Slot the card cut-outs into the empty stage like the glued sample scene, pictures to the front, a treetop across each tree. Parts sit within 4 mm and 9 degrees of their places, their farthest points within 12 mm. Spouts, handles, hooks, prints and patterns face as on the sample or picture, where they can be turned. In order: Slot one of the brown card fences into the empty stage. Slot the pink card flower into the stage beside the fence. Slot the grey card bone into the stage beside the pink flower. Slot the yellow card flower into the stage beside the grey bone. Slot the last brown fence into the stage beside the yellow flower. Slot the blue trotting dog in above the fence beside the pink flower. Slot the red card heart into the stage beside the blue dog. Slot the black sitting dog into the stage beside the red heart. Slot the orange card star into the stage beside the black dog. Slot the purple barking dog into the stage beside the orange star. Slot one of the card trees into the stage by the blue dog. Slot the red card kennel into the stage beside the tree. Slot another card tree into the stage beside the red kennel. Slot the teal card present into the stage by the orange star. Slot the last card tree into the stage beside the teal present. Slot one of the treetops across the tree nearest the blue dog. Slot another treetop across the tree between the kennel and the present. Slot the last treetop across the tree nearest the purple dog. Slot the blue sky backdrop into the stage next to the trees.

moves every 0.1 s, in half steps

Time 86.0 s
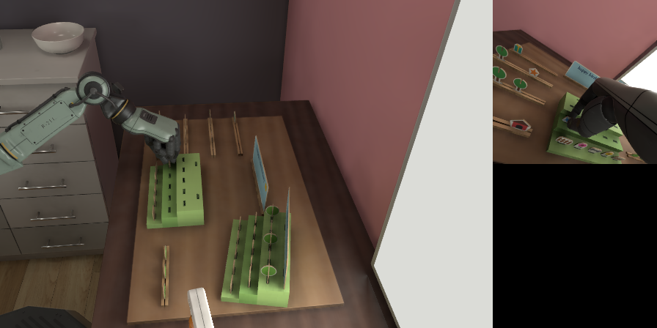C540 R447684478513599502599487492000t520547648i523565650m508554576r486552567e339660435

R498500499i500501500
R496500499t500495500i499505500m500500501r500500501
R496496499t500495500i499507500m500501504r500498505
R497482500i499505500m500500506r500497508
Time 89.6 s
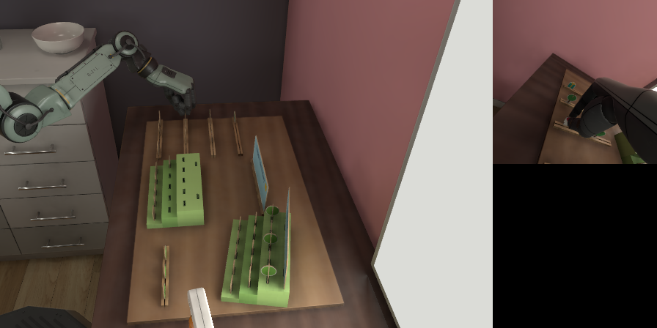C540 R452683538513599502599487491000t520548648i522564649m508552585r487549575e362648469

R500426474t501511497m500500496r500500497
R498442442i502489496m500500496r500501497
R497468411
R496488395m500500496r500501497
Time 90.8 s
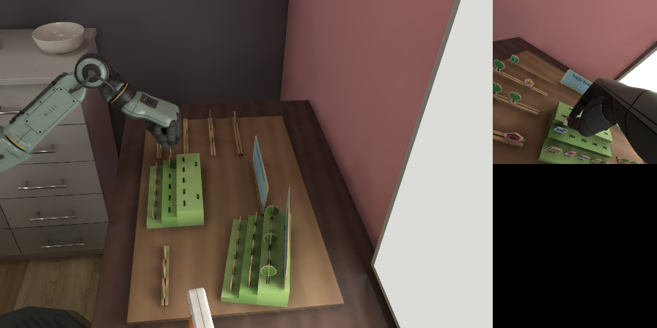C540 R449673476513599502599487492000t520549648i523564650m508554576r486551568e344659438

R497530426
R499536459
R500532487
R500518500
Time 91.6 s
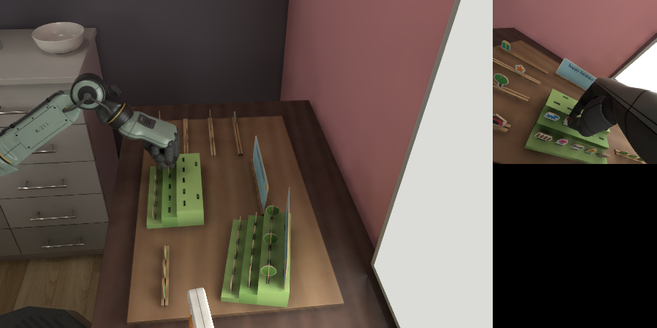C540 R448680468513599502599487492000t520549648i523564650m508554576r486551568e338660434

R505510497
hold
hold
hold
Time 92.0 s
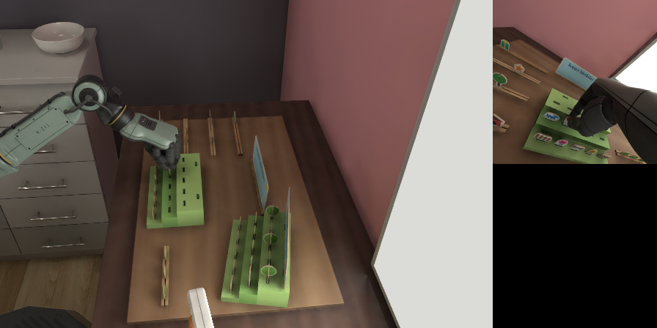C540 R449681468513599502599487492000t520549648i523564650m508554576r486551568e338660434

R497500500
R496496502
hold
hold
hold
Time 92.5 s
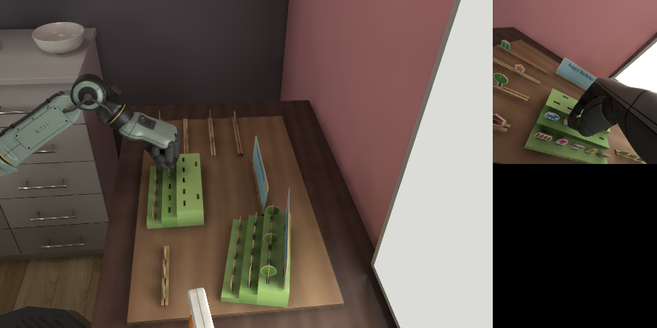C540 R449680468513599502599487492000t520549648i523564650m508554576r486551568e338660433

R503502500
R503506500
hold
hold
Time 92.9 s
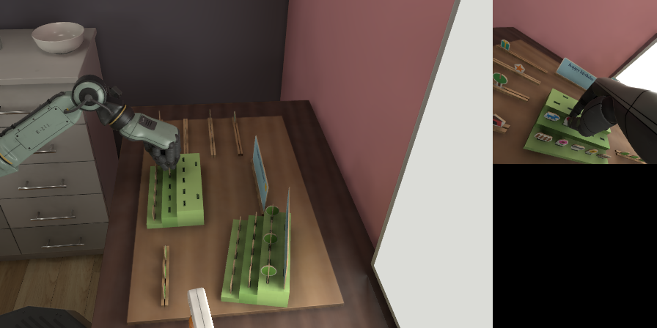C540 R449681468513599502599487492000t520549648i523564650m508554576r486551568e338660434

R498500499
R497496500
hold
hold
R500498500t502510496
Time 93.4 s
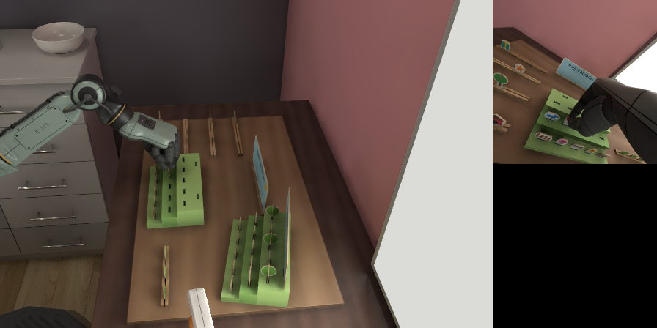C540 R449680468513599502599487492000t520549648i523564650m508554576r486551568e338660433

hold
R500500500
R500504500
R501506498
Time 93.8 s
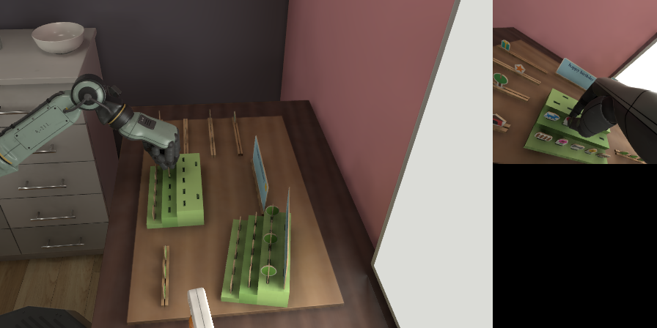C540 R449681468513599502599487492000t520549648i523564650m508554576r486551568e338660433

R501504498
hold
hold
R499498502
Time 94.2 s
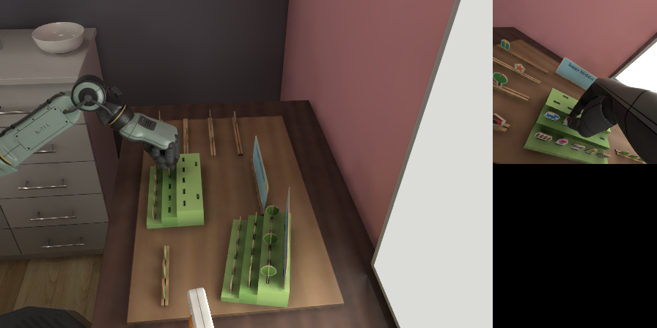C540 R449681468513599502599487492000t520549648i523564650m508554576r486551568e338660433

R499496502
R499496502
hold
hold
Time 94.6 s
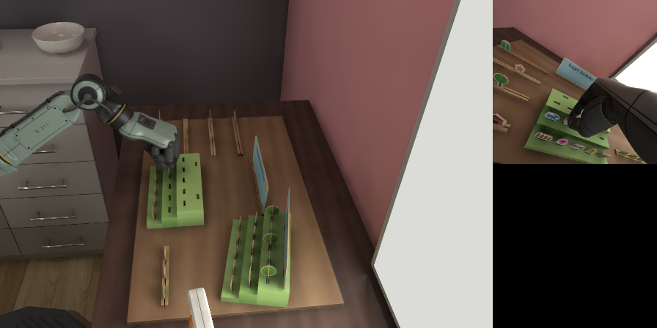C540 R448680468513599502599487492000t520549648i523564650m508554576r486551568e338660433

R504504498
R505506497
R504504498
hold
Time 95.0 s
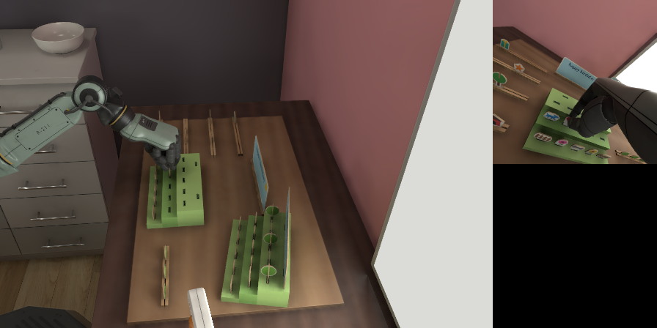C540 R449681468513599502599487492000t520549648i523564650m508554576r486551568e338660434

hold
R497508500
R497514500
hold
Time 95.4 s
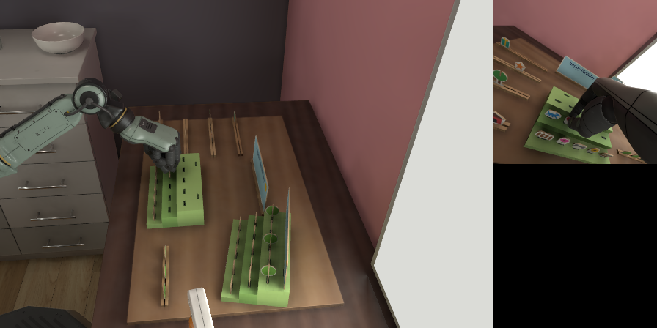C540 R449683468513599502599487492000t520549648i523564650m508554576r486551568e337660433

R500502500
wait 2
R500500500t501505498i500494498
R500502500t500501500i500499500
Rt500499500i500501500
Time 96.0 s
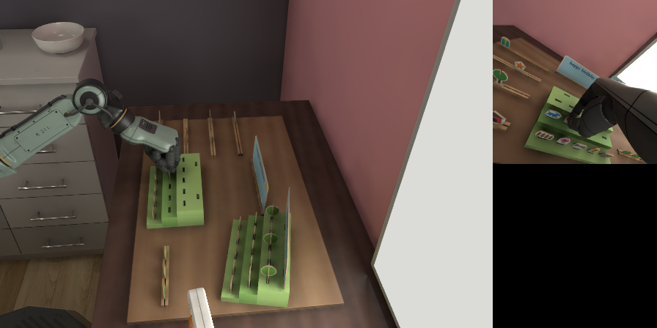C540 R449683468513599502599487492000t520548648i522565650m508554576r486551568e337660433

hold
Rt500499500i500501500
R497500500t500499500i500501500
Rt501496500i500504500
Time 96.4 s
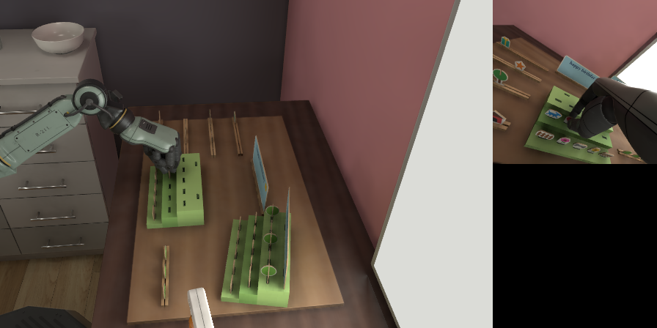C540 R449683468513599502599487492000t520546648i522566650m508554576r486551568e337660433

R497494500
R498480499t500498500m500500502r500499502
R498468506t499498500i499502500r500498506
R491466534i499502500m500500506r500499506
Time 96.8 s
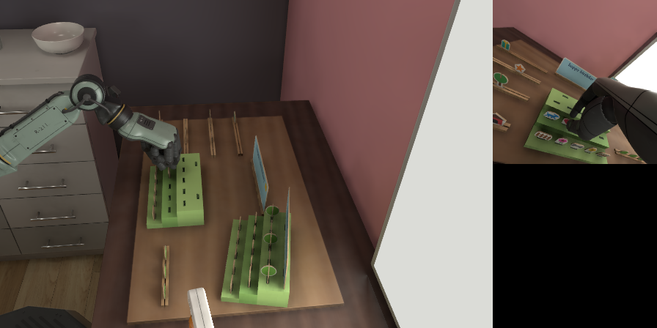C540 R448679468514599502599487492000t520543648i522570650m508553577r486550570e338660434

R482472565t500498500m500497507r500499507
R476484588t500498501m500499509r500499506
R472496603r500499505
R471500607m499502504r500499503
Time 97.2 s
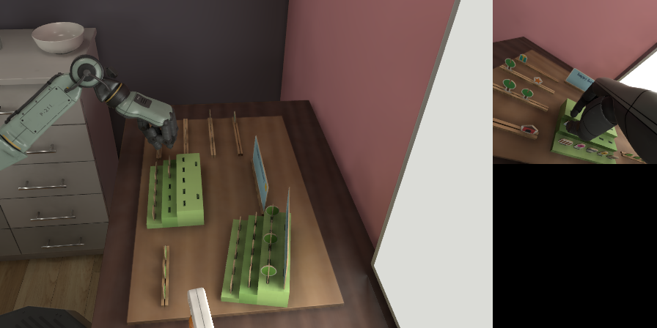C540 R443676486514599501599487492002t519541649i522571650m508552586r487549578e342660438

R472500606m499500503
R472500606m500500503r500500501
R472502603m500500502
R474508594
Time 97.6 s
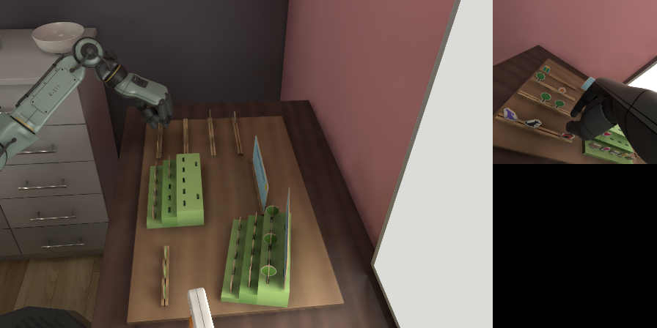C540 R437676510514599501599486492002t519540649i522571650m508552589r487548579e347658448

R478516579502502501500
R486522550
R494524523
R498516506
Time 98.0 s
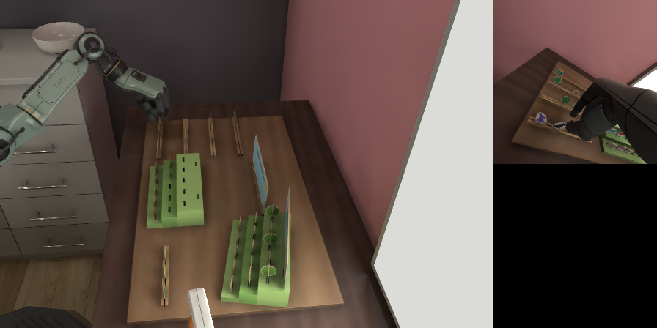C540 R434680522513599501599487490002t519540649i522571650m508553590r486549580e349656454

hold
hold
hold
R501524508t500503500
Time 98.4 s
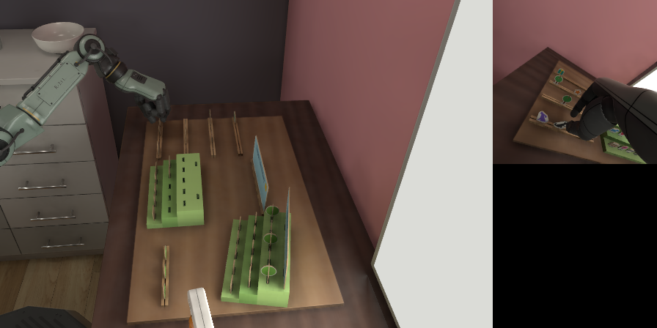C540 R434681522513599502599487491002t519540649i522571650m508553590r486549580e348656454

R500544516t500506500i500497501
R498538512
R499520504t500506500i500495500
Rt500505500i501493500
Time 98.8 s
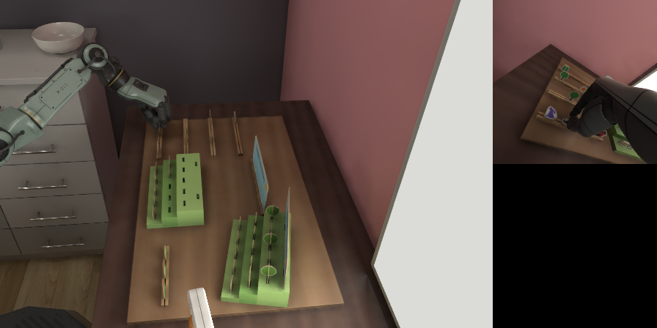C540 R434688524513599502599487491000t520546649i522568651m508553590r486549580e348657454

Rt500502499i501496499
R500500500t500506497i501492497m500500498r500500498
Rt501511496i502489496m500500496r500500496
Rt501513496i502488496
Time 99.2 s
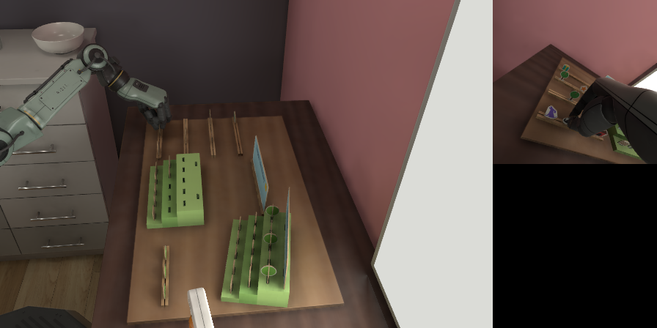C540 R434688524513599502599487491000t519548648i522564650m508553588r486549578e348657454

R500496500i502489496m500500496r500500496
R500482500m500500496r500500497
R501464498r500500497
R502442491m500500496r500501497
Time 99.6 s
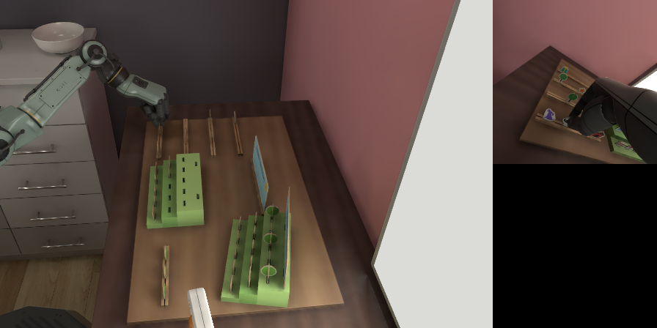C540 R434684524513599502599487491000t519549648i522564650m508553583r487549573e348656454

R505428478
R514440447i502488496m500500496r500501497
R522464418
R524484399t502511496m500500497r500501497
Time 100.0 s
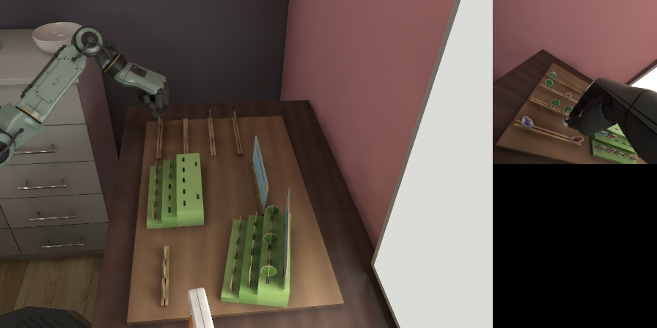C540 R437672513513599502599487491000t519549648i523564650m508553579r486550570e349657451

R525496397m500501497
R526502396498498499500
R526502396r500501499
R524500396
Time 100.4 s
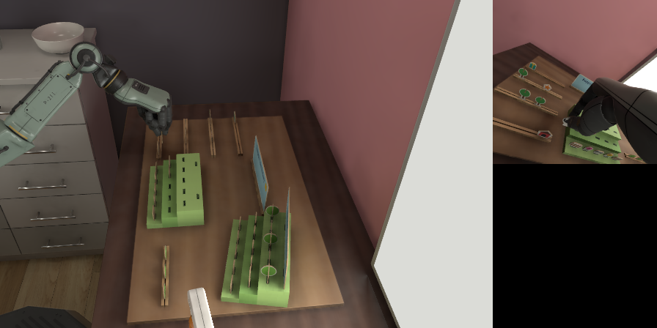C540 R442672490513599502599487492000t520549648i523564650m508554576r486551568e344659440

R525500397
R526500396
R524504399
R521516415
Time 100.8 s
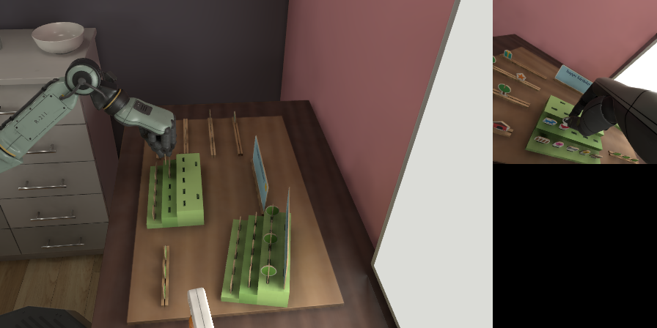C540 R448672467513599502599487492000t520549648i523564650m508554576r486551568e340660434

R517532434
R509536463
R502532488
R500518500
